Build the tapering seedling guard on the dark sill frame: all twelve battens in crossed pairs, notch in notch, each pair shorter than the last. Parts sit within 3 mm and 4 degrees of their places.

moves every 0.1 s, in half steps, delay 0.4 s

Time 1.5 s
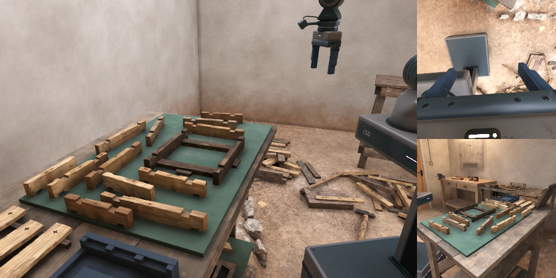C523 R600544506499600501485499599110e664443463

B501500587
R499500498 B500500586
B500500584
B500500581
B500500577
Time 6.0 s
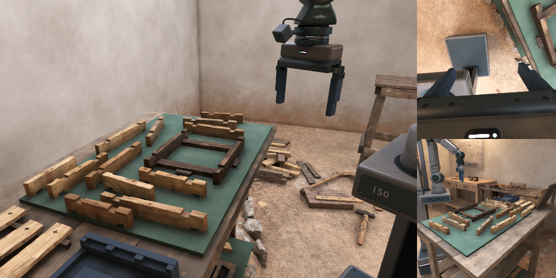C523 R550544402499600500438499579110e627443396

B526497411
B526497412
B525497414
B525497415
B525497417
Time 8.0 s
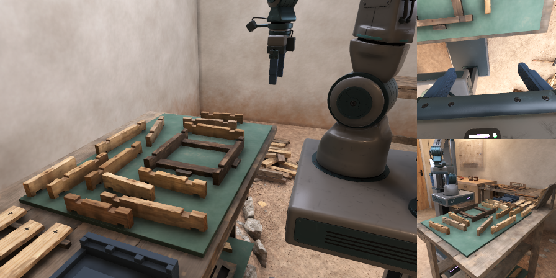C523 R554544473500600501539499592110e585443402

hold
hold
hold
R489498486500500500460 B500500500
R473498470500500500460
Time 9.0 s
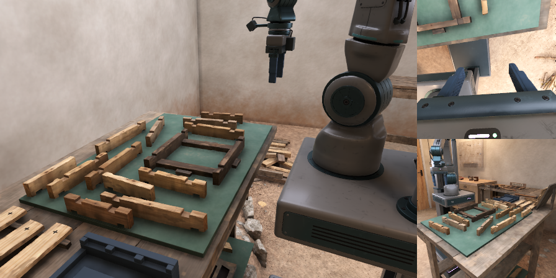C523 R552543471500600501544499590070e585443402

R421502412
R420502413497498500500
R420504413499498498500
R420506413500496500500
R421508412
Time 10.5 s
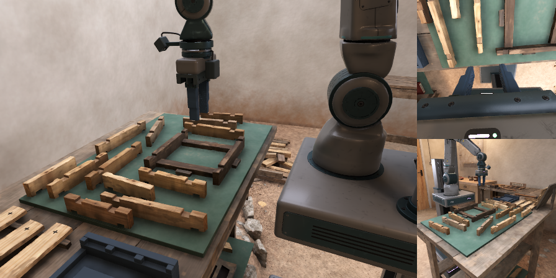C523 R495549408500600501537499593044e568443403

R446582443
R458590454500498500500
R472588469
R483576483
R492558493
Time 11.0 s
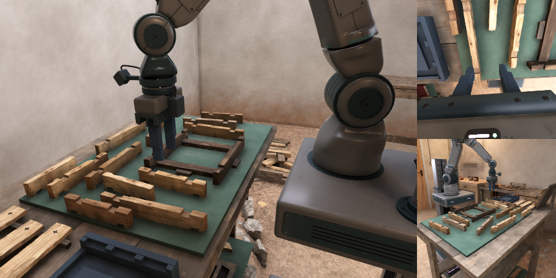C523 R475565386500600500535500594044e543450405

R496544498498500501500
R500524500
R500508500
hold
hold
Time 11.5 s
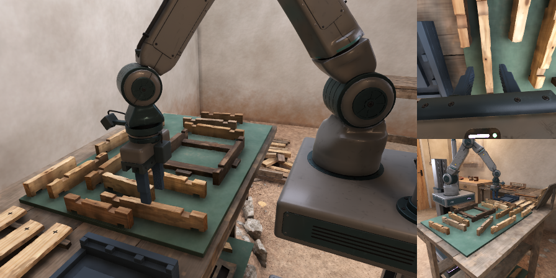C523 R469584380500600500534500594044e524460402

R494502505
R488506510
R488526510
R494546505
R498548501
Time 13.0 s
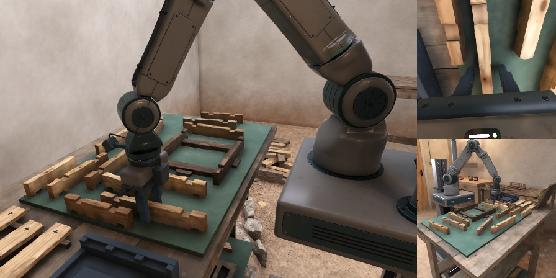C523 R467596382500600500534500594027e515468401

R501470502
R504450512
R509440527
R513442551
R521454573500502500500
R528470588
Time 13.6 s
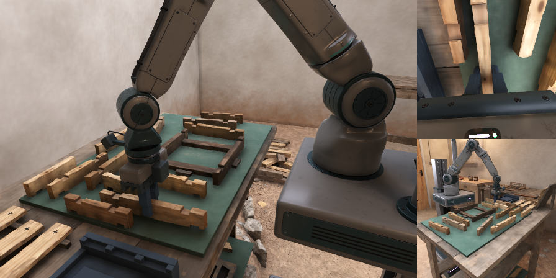C523 R467595382500600500534500594018e517466401

R528482595500502500500
R528492598500502500500
R528498598500502500500
R529502597
R527506591500502500500
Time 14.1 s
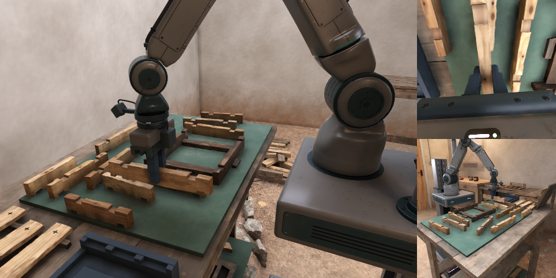C523 R471581396500600500535500594018e529458409

R523510579
R519514565e505506535
R513516541e499508527
R508518522502502499500
hold
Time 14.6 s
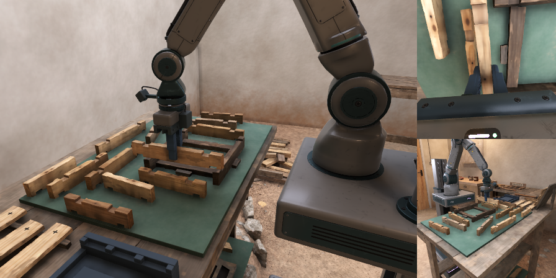C523 R479581421499600500536501593018e535455419

R501504502
hold
hold
R501504502
R504508502
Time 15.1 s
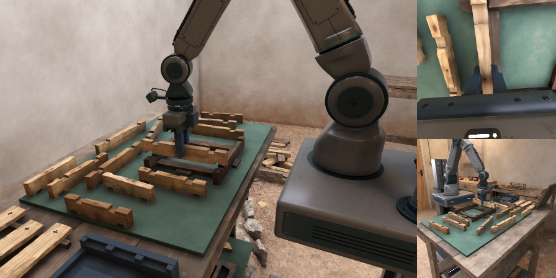C523 R482585431500600500537500593018e535457425

R506516501
R502522499
R500524500
R500520500
hold
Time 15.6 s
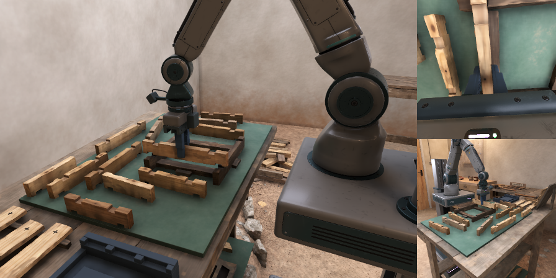C523 R482585431500600500537500593018e534457425

hold
hold
R500500500498500501526
hold
hold
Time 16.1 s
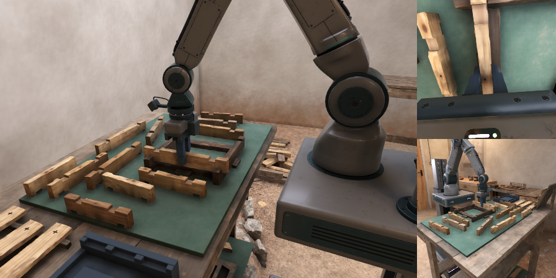C523 R482591431500600500537500593018e531460426

hold
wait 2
R500490500
R500474500
R497458505500498500500
R489452512500492500500
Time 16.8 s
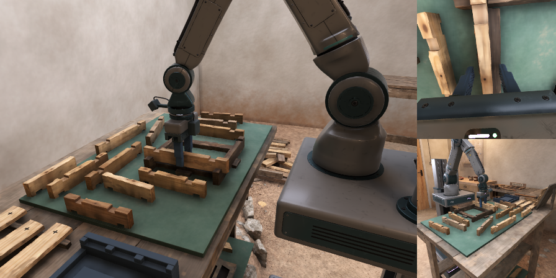C523 R482591431500600500537500593044e531460426

R471456528500478500500
R448466547500462500500
R430480567500450500500
R421492574498442501500
R418498579498438501500
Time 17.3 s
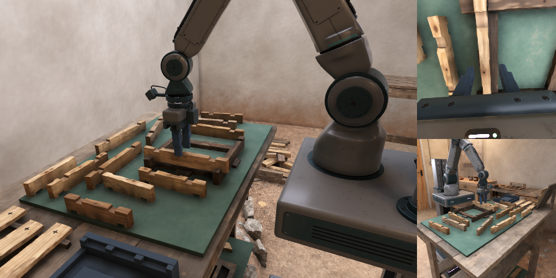C523 R481582433500600500533500594044e536457425

R418500579500438503500
R418502579501440502500
R418504579501440502500
R418506579501438502500
R416508581500438503500
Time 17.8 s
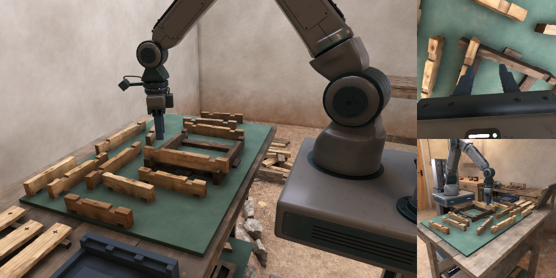C523 R462578451500600499485501599044e531464437

R418508579500438503500
R418512577500440503500
R424516572501444502500
R434522561501452502500
R451524545501464502500
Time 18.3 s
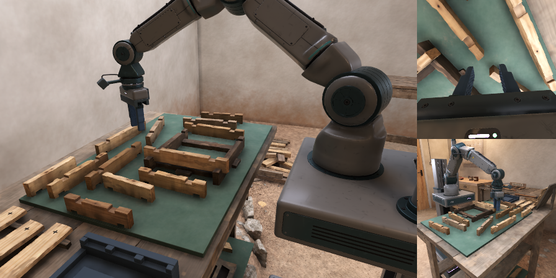C523 R443579469500600500440500580044e519483451

R470526527500476503500
R486518514501488502500
R494510505
hold
hold
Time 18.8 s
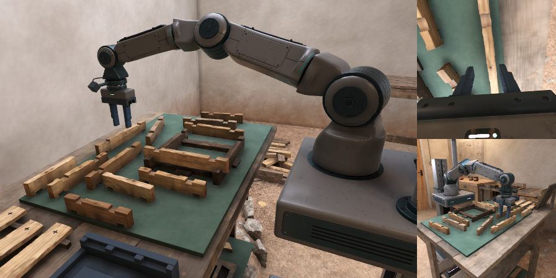C523 R425584486501600500411501545044e506510456

hold
R497510500500500503500
R493524501501500504500
R496536501
R497538500
R500528500
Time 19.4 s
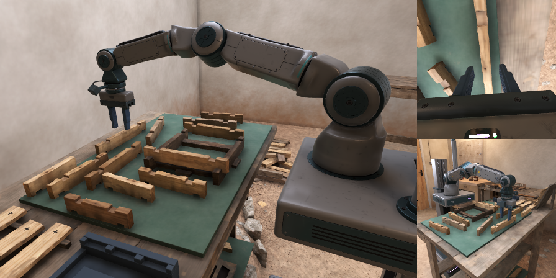C523 R423586488500600500409500540044e503515455

R500518500500500500460
R500508500500500500460
R499504498500500500476
hold
hold
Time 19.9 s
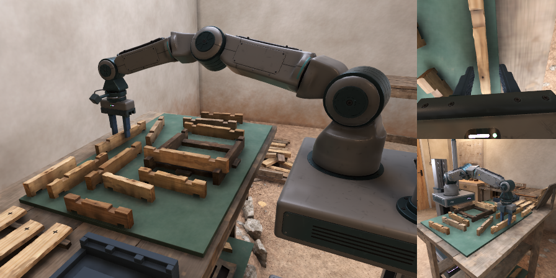C523 R422593488498600500409498540044e503519456

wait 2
R500502500
R500500500
R500486500
R502466499500502500500
R513440497500508500500
R532426495500518500500
R558426492500536500500e559394519
R581440486499552498500
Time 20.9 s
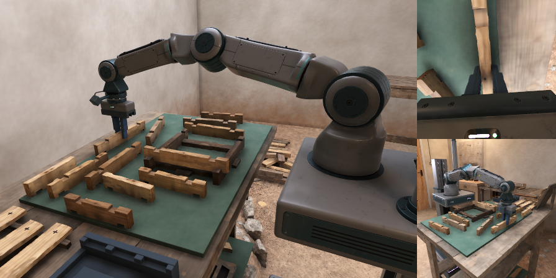C523 R422594488499600500409499540018e503519456

R599456482499558498500
R606470481499560498500
R611482482499560498500
R611492482497560497500
R611498482497562497500
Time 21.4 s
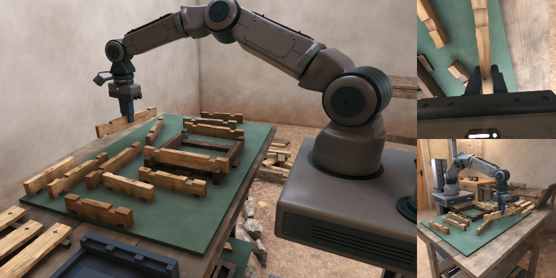C523 R431580487498600501418498557018e514497458

R611502482499562498500
R613504481499560498500
R613508481499560498500
R609514482499560498500
R604520483499558496500
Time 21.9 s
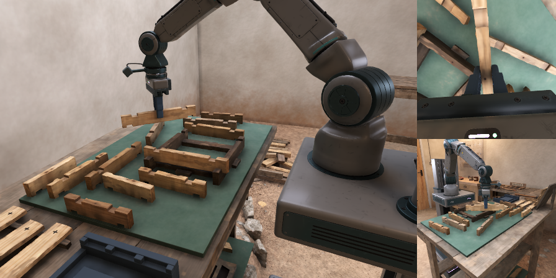C523 R462574482499600500465499594018e533473454

R588528485499548496500
R568534489499538498500
R541534493500524500500
R519530498500512500500
R504518499
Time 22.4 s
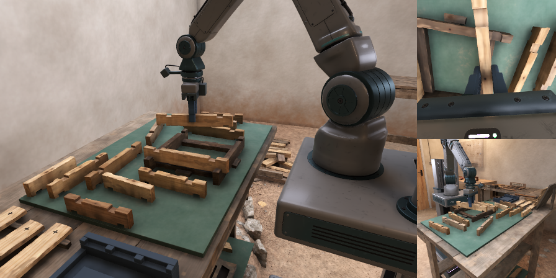C523 R490577477499600500518500598018e546459445

hold
hold
hold
hold
R498496501
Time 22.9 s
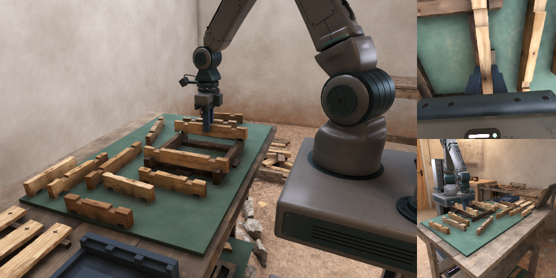C523 R500585475500600500538500593018e547459444

R500494503501500502500
R500500503
R500508500501500502500
R500512500
R500512500
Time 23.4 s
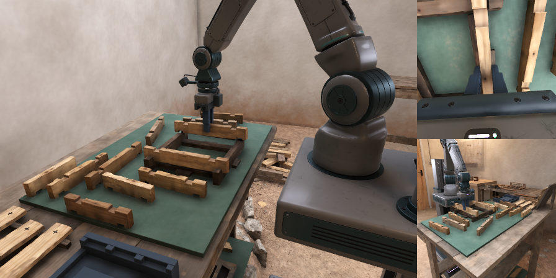C523 R500584475500600500537500593018e547459444

R500510500
R500512500
R500512500
R500510500
hold
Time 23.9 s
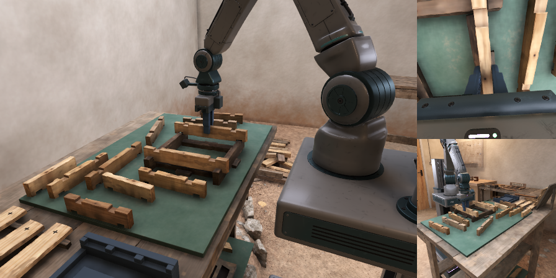C523 R500587476499600501537500593018e547460445

R500502500
R500500500
hold
R500500500500500500526
hold
hold
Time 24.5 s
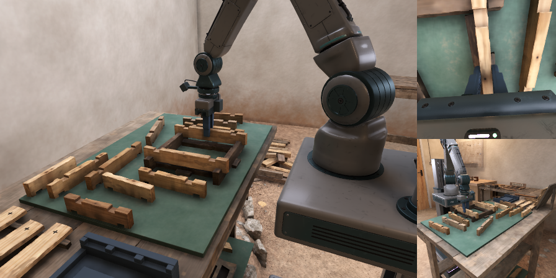C523 R500589476498600501537500593018e545461446

hold
R500496500
R500484500
R500468500
R501454504
R503450516
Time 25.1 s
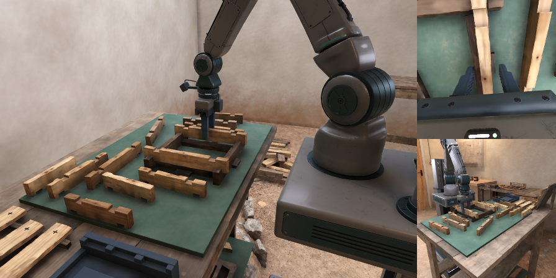C523 R500589476498600501537500593044e545461446

R509458539499502498500
R512472560
R513492577499504498500
R514510578e506526549
R513528564499502498500e499530550
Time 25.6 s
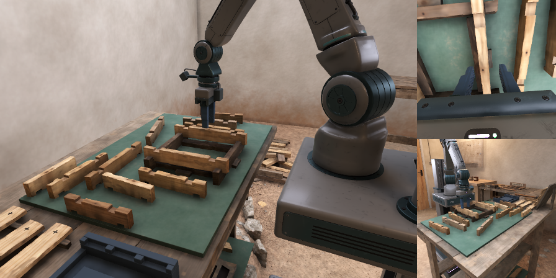C523 R500579478498600501537500593044e550457443

R510540544499502498500
R503538523
R502528509
R501514502
hold
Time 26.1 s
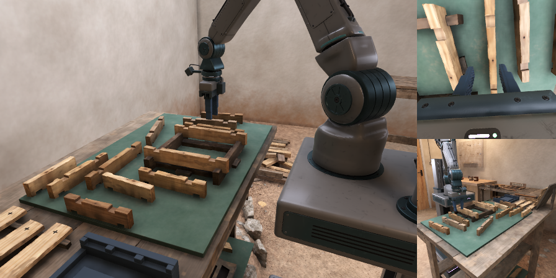C523 R504581495500600500540500592044e552461451

hold
hold
R502516499
R504532499
R504544499
R503544500
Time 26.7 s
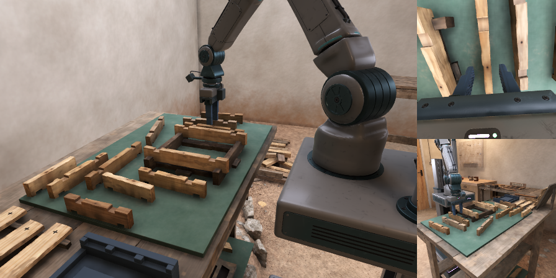C523 R504586497500600500540500592044e549465456

R500536500
R500524500501500502460
R500512500501500502460
R500504500500500500460
R500500500500500500482
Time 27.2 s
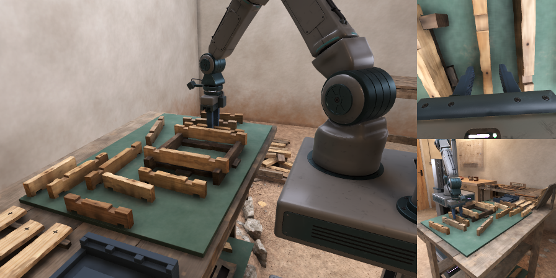C523 R505593497500600500540500592044e547469459

hold
hold
hold
hold
R500498500
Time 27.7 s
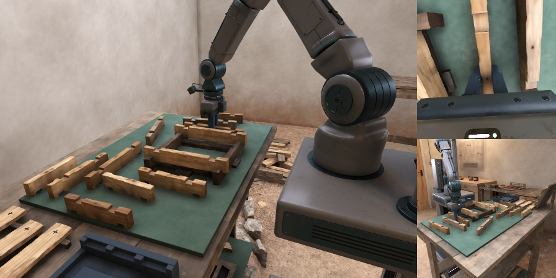C523 R505597497500600500540500592018e546470460

R500484500
R499464498500502500500
R501438492500508500500
R502422483500518500500
R506422469499536498500
R506434457499550498500
R506448444499558498500
R508460434499558498500
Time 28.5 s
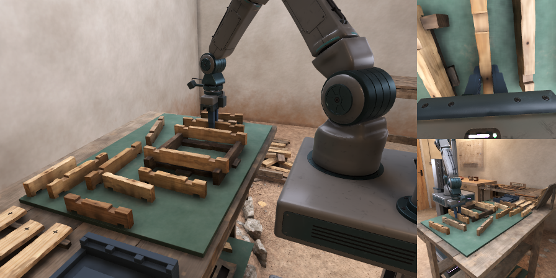C523 R505590496500600500542500591018e548466457

R511474427499560498500
R511484424502560499500
R511492424502560499500
R510496423499560498500
R511500424499560498500
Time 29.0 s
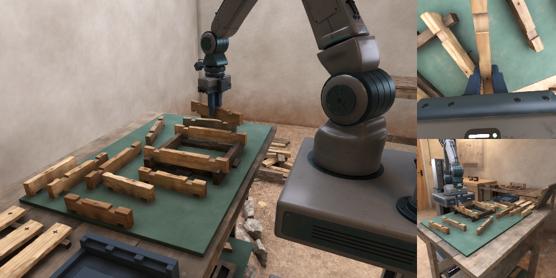C523 R506575486500600500573500569018e552455440

R509502426499560498500
R511506424500558500500
R509510428500556500500
R508516437500550500500
R507520448500542500500
